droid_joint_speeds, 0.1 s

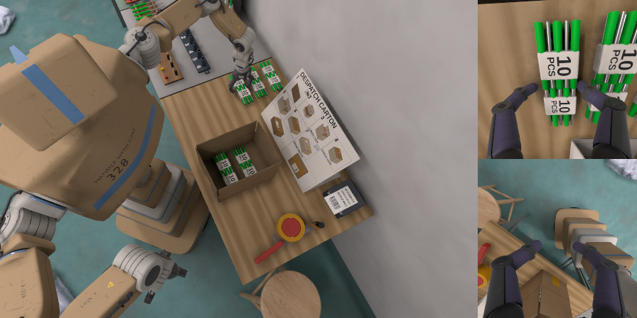R joints 121 36 -118 124 -69 20 -5, 308 -252 238, -9 0 -100, -100 0 9, 49, tips 0 -33 146, 0 32 147. L joints 82 80 -124 86 -47 1 -37, 245 579 20, 0 0 -100, 69 73 0, 63, tips 0 40 146, 0 -40 146. Torso joints 534. Base. Camera 473 -176 1133, -9 34 -94, 93 35 4

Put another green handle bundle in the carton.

[0.00, 0.00, 0.00, 0.00, 0.00, 0.00, 0.00, 0.61, 0.000, 0.000, 0.000, 0.000, 0.000, 0.000, 0.00, 0.00, 0.00, 0.00, 0.00, 0.00, 0.00, 0.62, 0.000, -0.121, 0.007, 0.000, 0.123, 0.000, 0.000, 0.000, 0.000, 0.00]
